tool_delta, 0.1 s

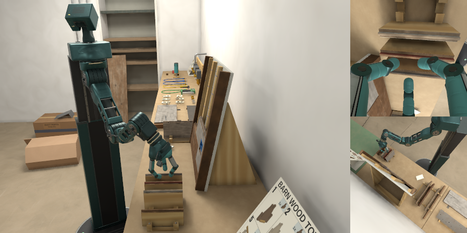R -56 579 931, 12 98 17, -88 3 48, 36, tips 0 -27 153, 23 13 153, -23 13 152. Base. Camera 1589, -1 34 94, 100 2 0

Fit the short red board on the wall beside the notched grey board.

R509505507490505503501t500500500i500501500m500500500
